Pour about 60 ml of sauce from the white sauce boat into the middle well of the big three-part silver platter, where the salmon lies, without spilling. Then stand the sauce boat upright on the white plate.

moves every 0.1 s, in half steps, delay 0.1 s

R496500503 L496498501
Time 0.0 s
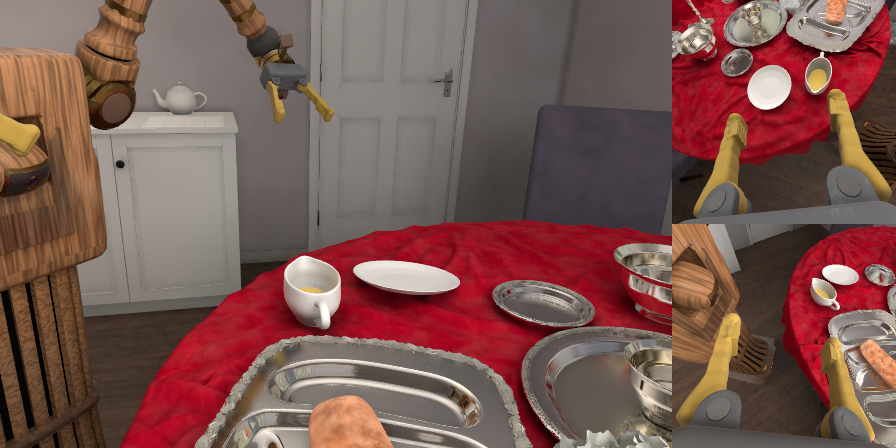C520 R420524374529558576586520452100e325481330 L491537499544561435419496441100e426456491

R491498497 L499500496498496500500
R486498490 L500506486496492503500
R474498478 L502512467493482507500
R464498466 L506520450490474510500
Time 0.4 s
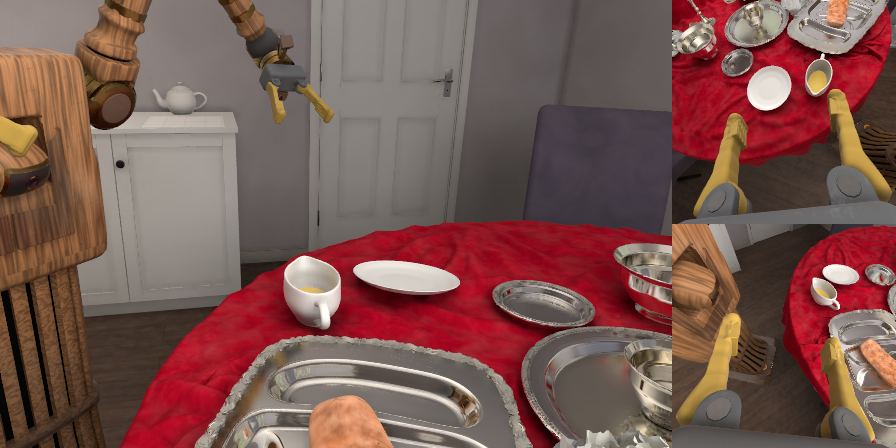C520 R419524373530558576585520452100e325481330 L492538497545561435421494439100e426456491

R449500454 L509524436486464515500
R440498443 L510528427482460515500
R432498435 L509530423483456517500
R427498429 L509532423483456519500
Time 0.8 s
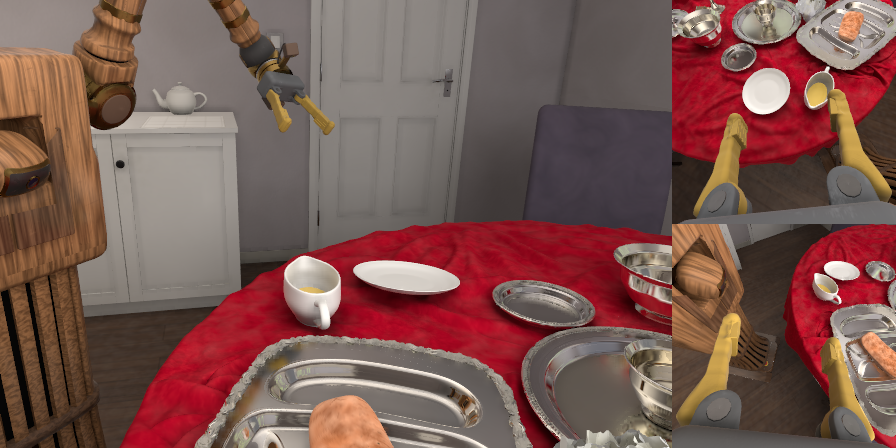C520 R412524366530558576585519452100e318484329 L494542487552560439434484427100e425456483

R427500429e469538483 L509532423483454521500
R425500430 L509530425485454521500
R430498435 L509532425485454521500
R437498442 L510530427487454520500e479524424
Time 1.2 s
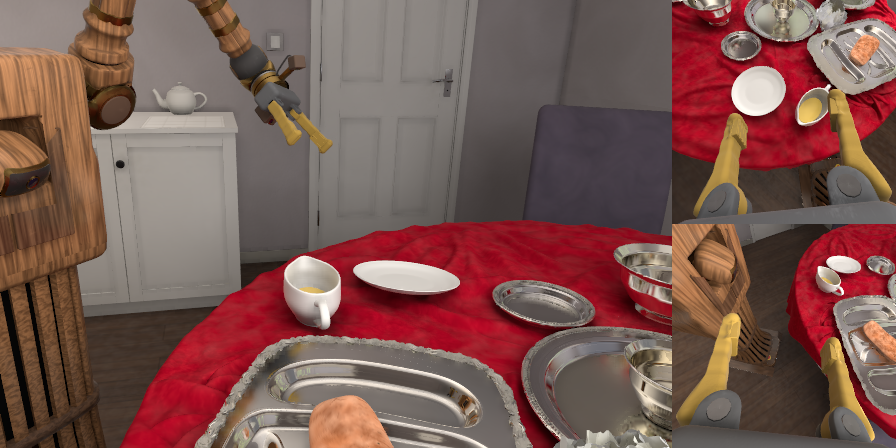C520 R402524355530558576585519452100e308491327 L496547475559561448456471415100e422458471

R449498454 L508532428488454522500e478512453
R462498466 L509532432490454522500e480502481
R472498480 L507532432490454522500e489500494
L507532432492454522500e498506486
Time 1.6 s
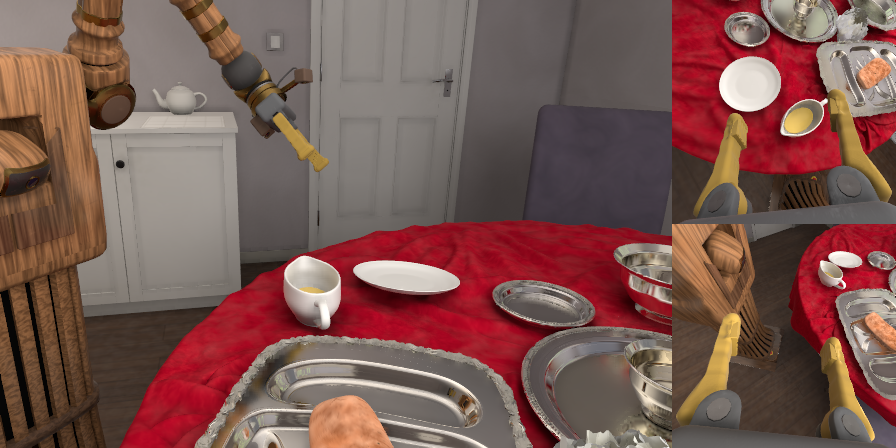C520 R394524347530558576585519452100e302496326 L497552463563566460482462409100e416459463

R489498498 L505532434492454524500e508510486
L505532436492454524496e521512490
L505534436494454523500
L504534438494454523490
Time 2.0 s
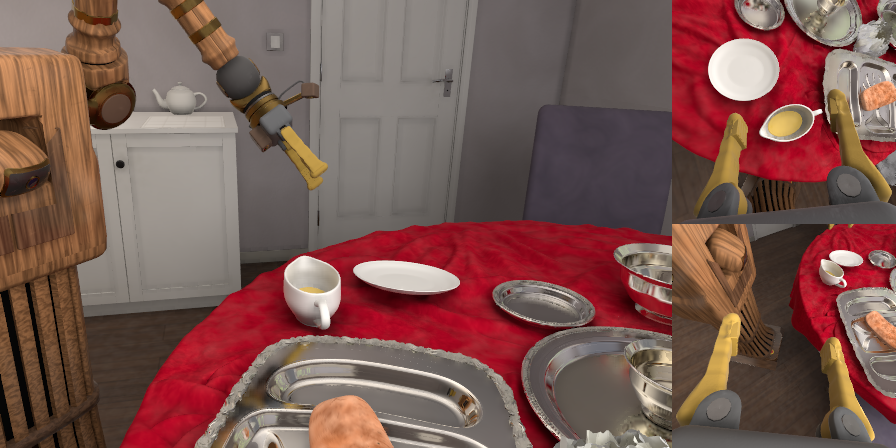C520 R393524346529558576586520452100e301497326 L499557453563572473510457410097e413459461

L504536440496454523500
L502536443496454525494
L503536445498454525500
L503536447498454525493
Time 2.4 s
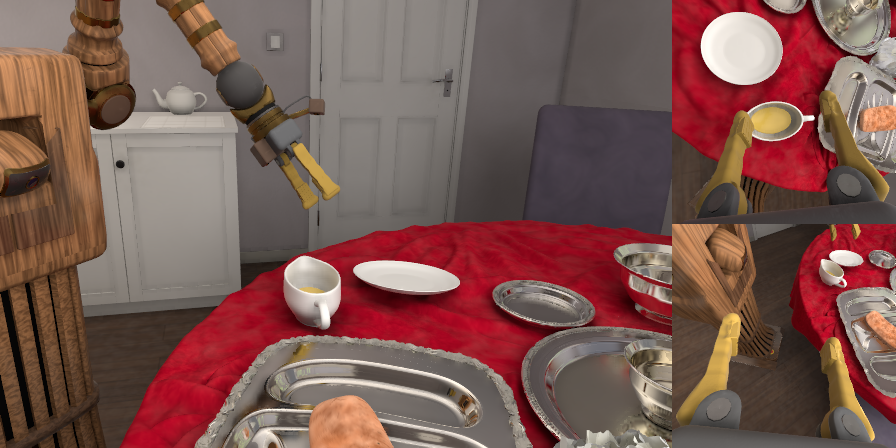C520 R393524346529558576586520452100e301497326 L500563443559580486537458417084e415460460

L501536449500454522500
L500536451500454522494
L500536453502454522500
L498536456502452522493
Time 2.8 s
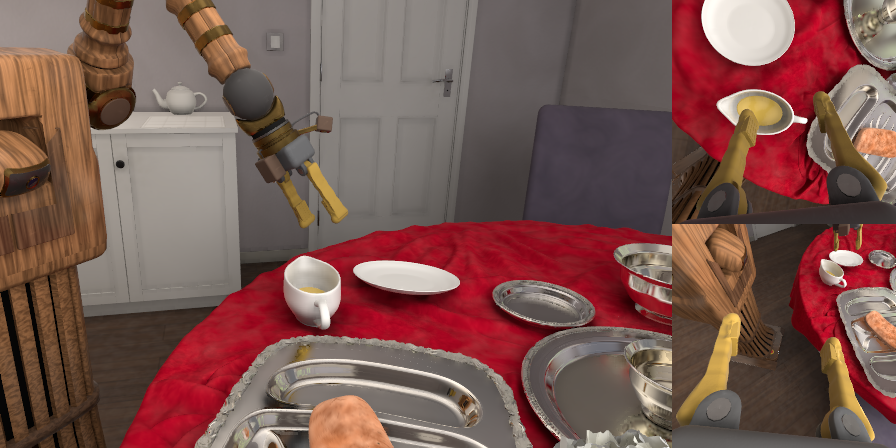C520 R393524346530558576586520452100e301497326 L501569435550587500562464430071e422464459

L498536456503452520500
L499534458505452519493
L499534460505452517500
L497532462505452517494
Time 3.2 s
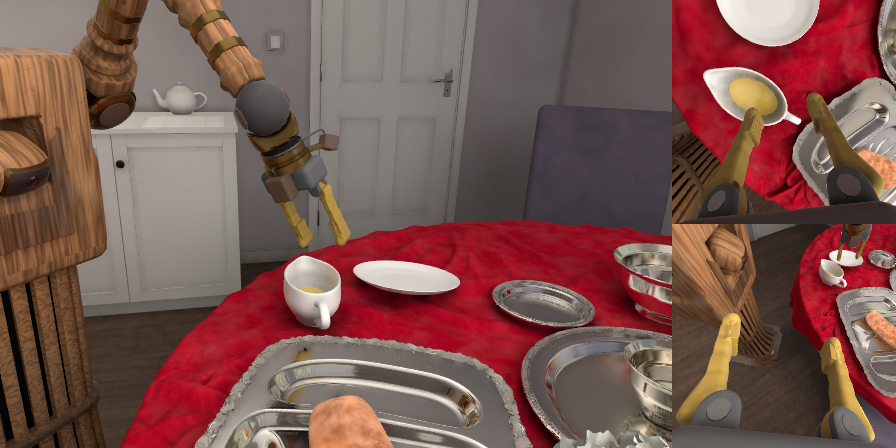C520 R393524346530558576585520452100e301497326 L502575428538591514581474448057e429471454

L496532466505452517500
L497530468507452517494
L497528470509452515500
L495526472508452513500
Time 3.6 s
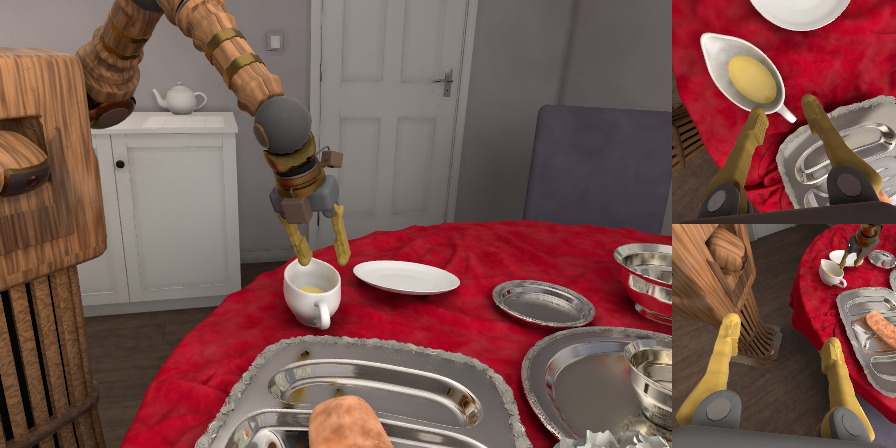C520 R393524346530558576585520452100e301497326 L502580422524594525594484471045e435481449

L494524477510452512500
L492522479510450510500
L493520483510452510500
L491518485510456508500
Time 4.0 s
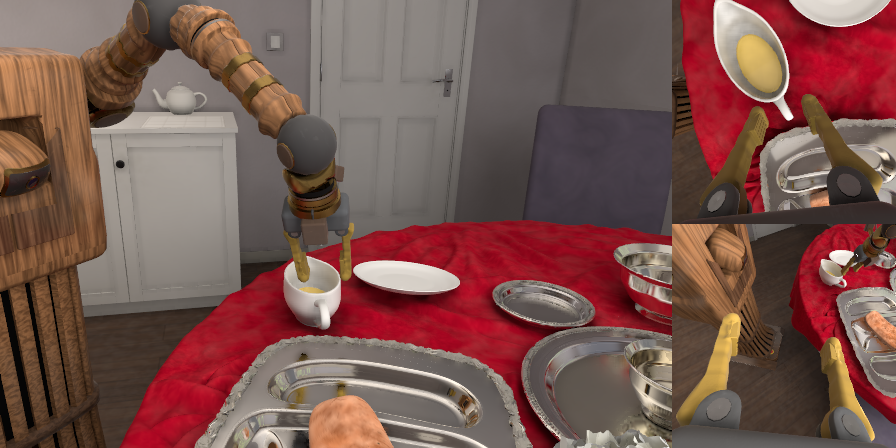C520 R393524346530558576585520452100e301497326 L502584418510593535600491496045e441493444

L492514491509464507500
L491510497507472503500
L490506502504482501500
hold
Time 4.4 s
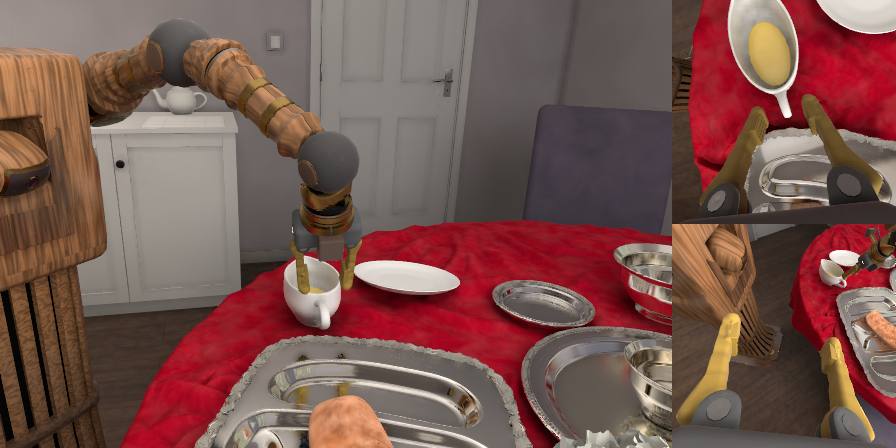C520 R393524346529558576586520452100e301497326 L502586416499591541599494515045e445506441

hold
hold
hold
hold
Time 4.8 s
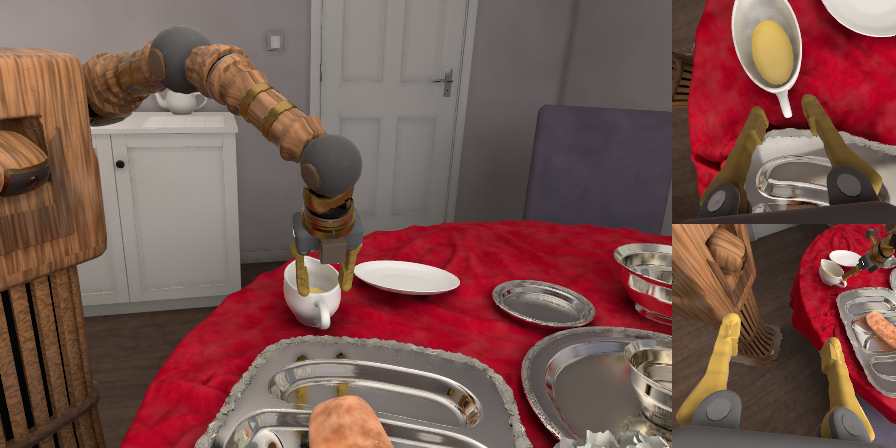C520 R393524346529558576586520452100e301497326 L502587416498591541598494518045e446508441

hold
R492498501
R490496504 L489496508
hold
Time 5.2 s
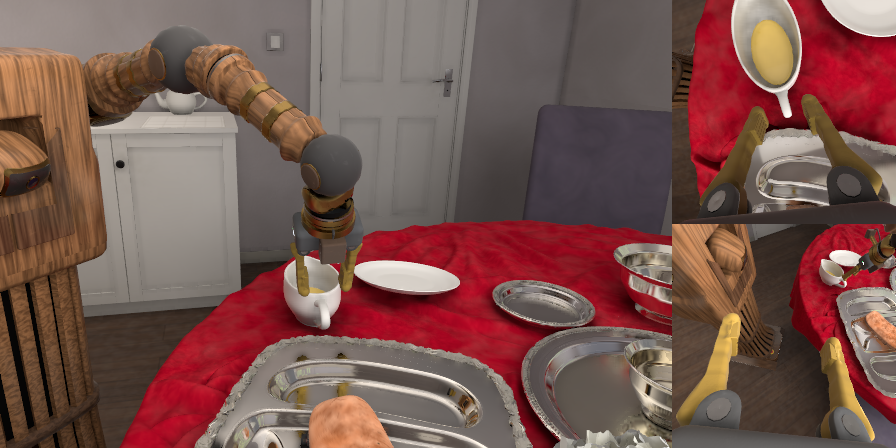C520 R393524346529558576586520452100e301497326 L502587416498591541598494518045e446508441

hold
hold
hold
L492508510
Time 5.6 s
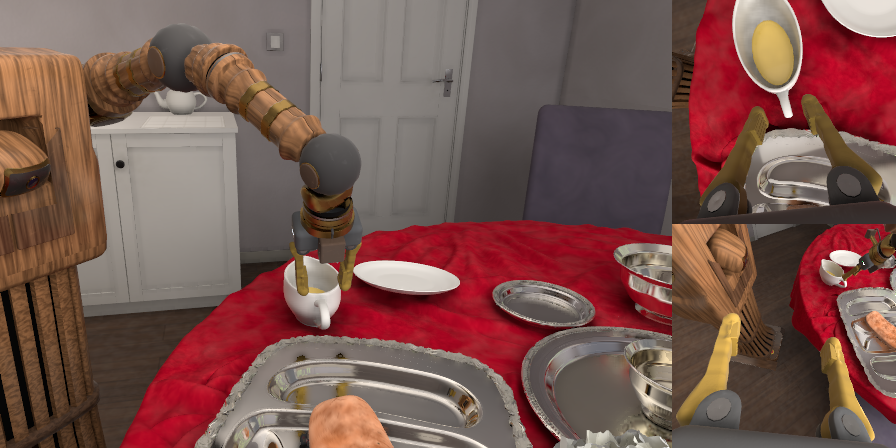C520 R393524346529558576586520452100e300497326 L501586416498591541598494518045e445508441

L490522512500500500500
L489540516
L489554518502498502500
L489558518
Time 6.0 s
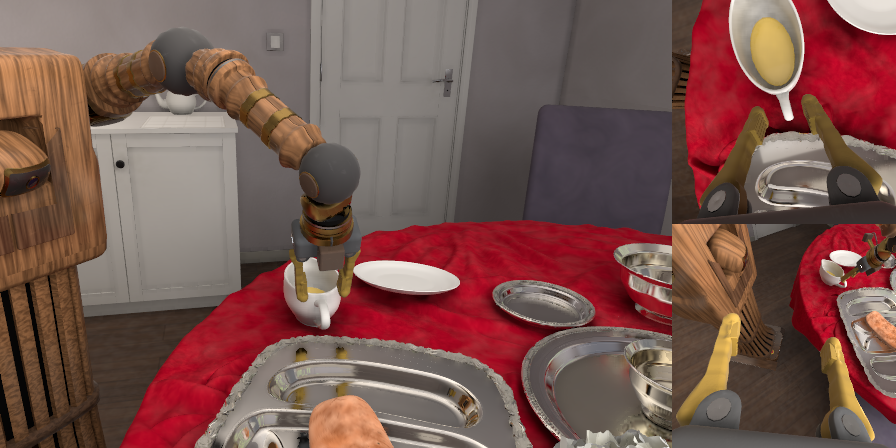C520 R393524346529558576586520452100e300497326 L501590417497591541598495518045e446509441

L489556518502498502500
L489544516
L488532514
hold
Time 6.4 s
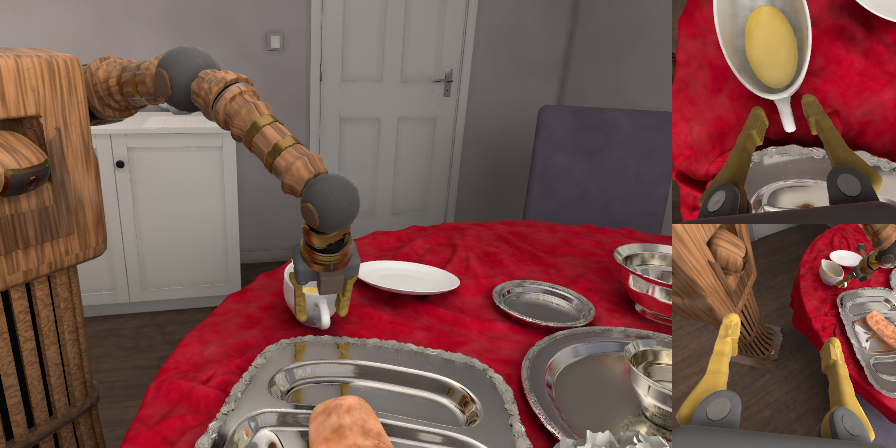C520 R393524346529558576586520452100e300497326 L501599418496590543598495519045e447515441

hold
L491500508
L491498508500500500460
L491498508500500500460
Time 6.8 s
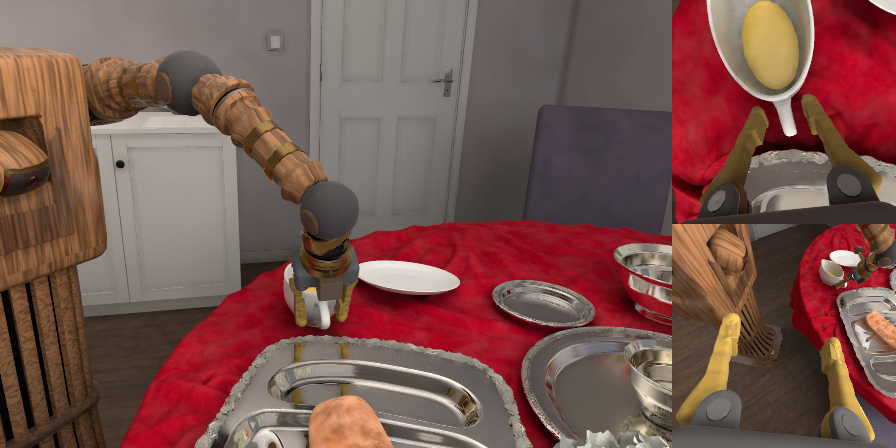C520 R393524346529558576586520452100e300497326 L501601418496590543598495519045e447516441

L491498508500500500460
L491496508500500500469
hold
hold
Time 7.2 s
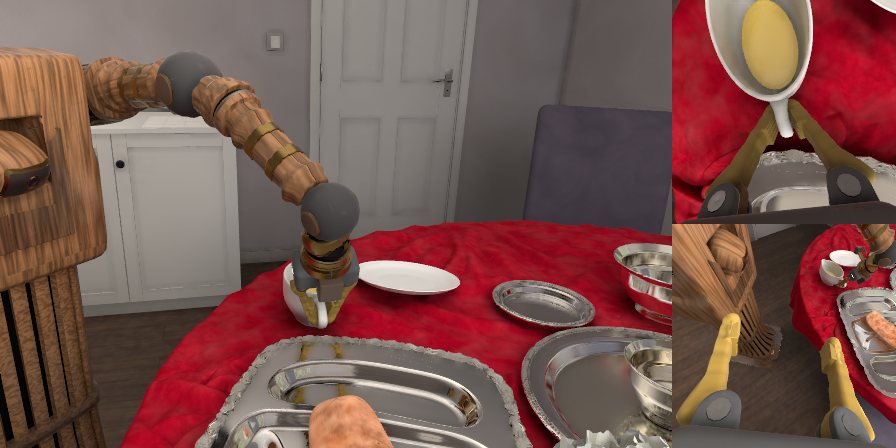C520 R393524346529558576586520452100e300497326 L501601418496590543598495519005e448517441

hold
hold
hold
hold
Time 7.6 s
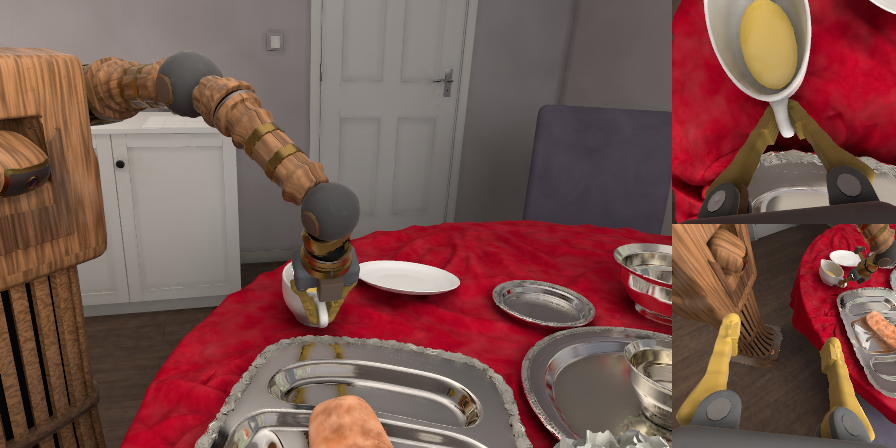C520 R393524346529558576586520452100e300497326 L501601419496590543598496519004e448517441

hold
L491494506
hold
hold
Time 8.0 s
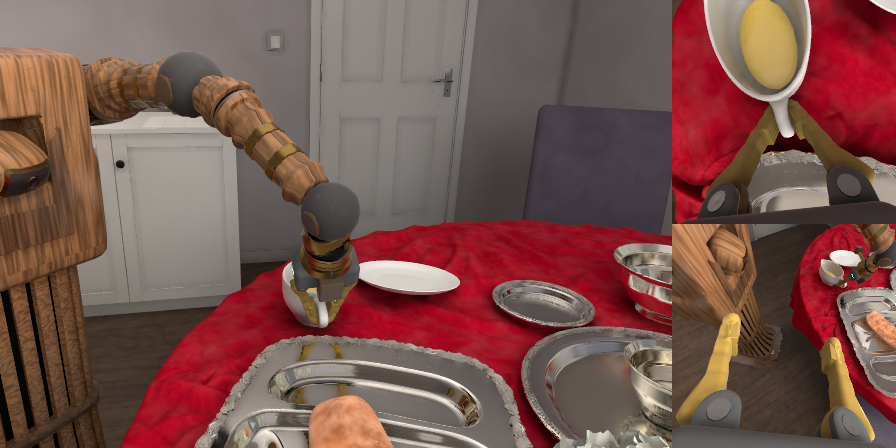C520 R393524346529558576586520452100e300497326 L501601418496590543598496519004e448517441

hold
hold
hold
Le519550515
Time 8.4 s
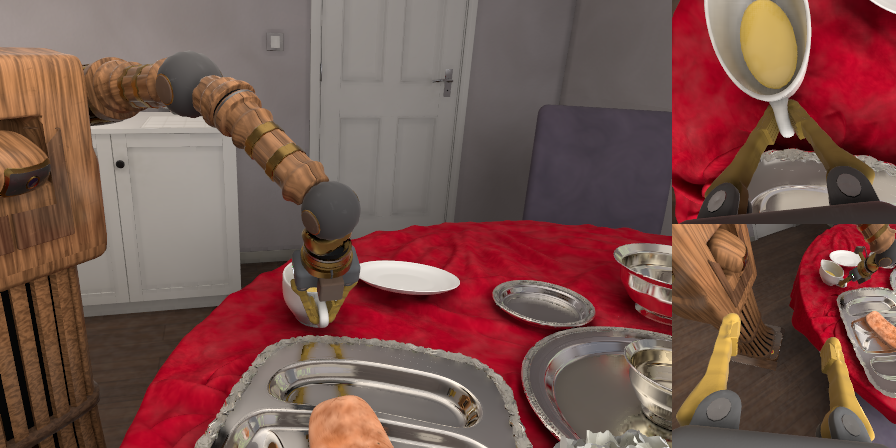C520 R393524346529558576586520452100e300497326 L501601418496590542598496519004e448517441

Le526552522
Le529552527
Le531554527
Le527560526
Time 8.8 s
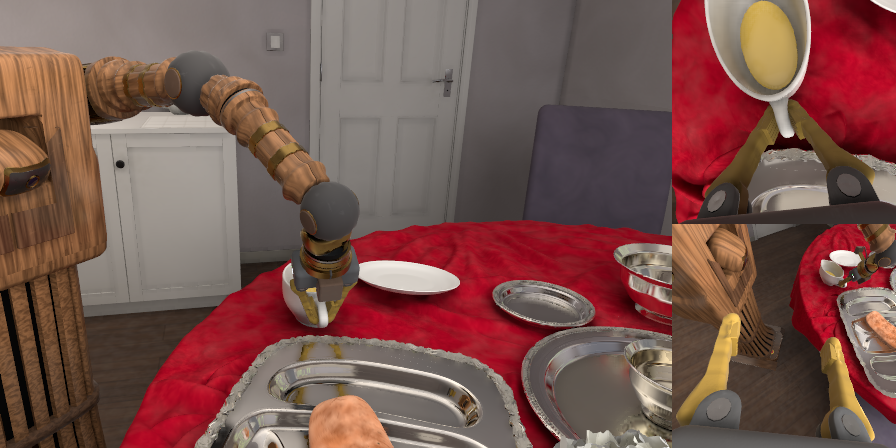C520 R393524346529558576586520452100e300497326 L501601418496590543598495519004e450516443

Le524560524
L492498510e525564528
Le522566521
L492496512500500498500e519564515
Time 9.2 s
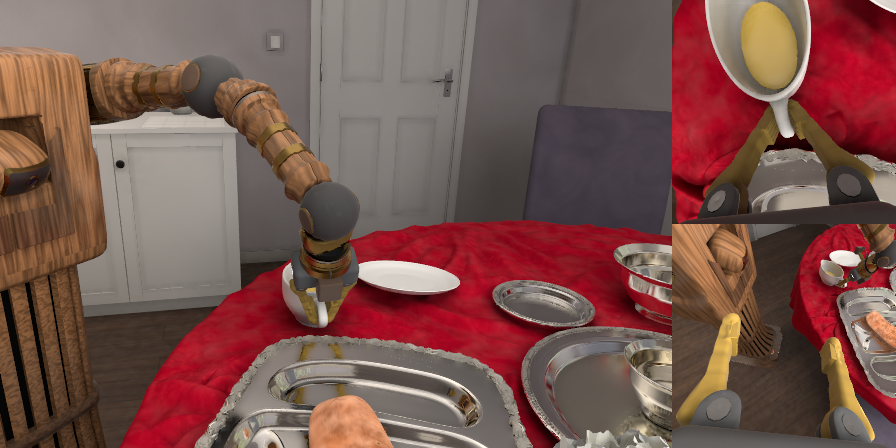C520 R393524346529558576586520452100e300497326 L501601418496590543598496519004e454518448

L488482512502506500500e510544510
L484464515504512499500
L478438514507522503500
L466420514513532506500
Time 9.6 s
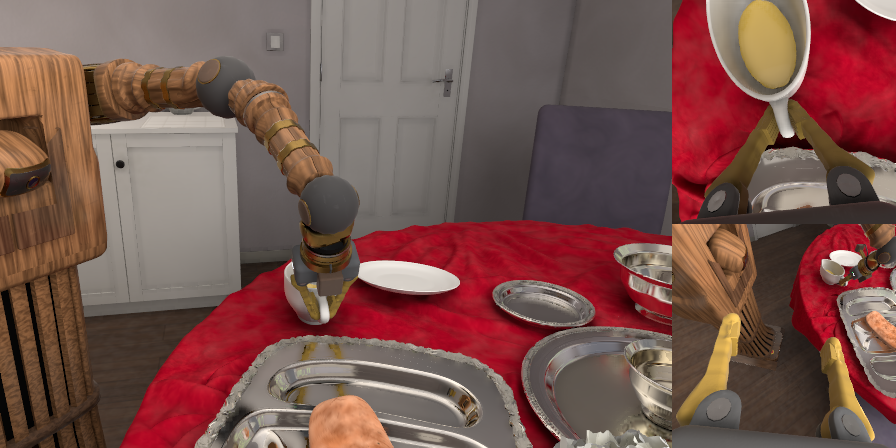C520 R393524346529558576586520452100e300497326 L501598419498591542598494517004e458518454

L458418503517540507500
L460424493517544505500
L462438480513546504500
L467448471510546500500
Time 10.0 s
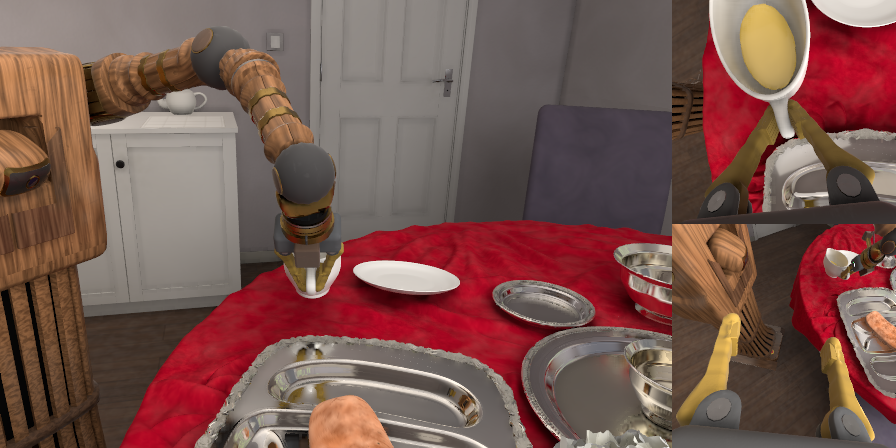C520 R393524347529558576586520452100e300497326 L496586418505588548600497496004e457508455

L469456463508548499500
L469464459508548499500
L468470455508550499500
L468472453508550499500
